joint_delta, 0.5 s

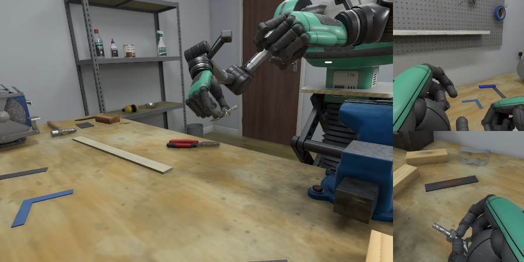R joints 43 24 -27 87 63 -70 19, 573 -67 148, -20 54 -82, 95 31 -2, 0, tips 18 37 106, 19 54 108, 6 45 62, -10 43 57, -21 41 52. L joints 80 56 -84 113 22 -18 99, 558 27 278, 28 -74 -62, -86 10 -51, 18, tips 17 -23 106, 17 -70 108, 6 -43 74, -10 -40 66, -22 -39 60. Torso joints 294. Camera 969 315 280, -61 -74 -28, -77 64 -5

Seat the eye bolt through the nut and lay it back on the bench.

R464535404539313547482501t501505498i501493496m500499500r500500499l500501500 L519509489505520504493501t500500500i500500500m500500500r500500500l500500500
